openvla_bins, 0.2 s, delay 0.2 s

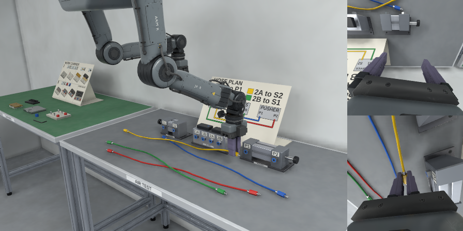R 234 141 1271, 6 95 30, 80 -22 55, 13. L 29 -161 1660, 5 95 30, -57 -22 79, 94. Base. Camera 591, -5 -95 -30

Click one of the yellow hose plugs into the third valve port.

125 121 129 127 101 119 0 128 128 128 128 128 128 255 128 128 128
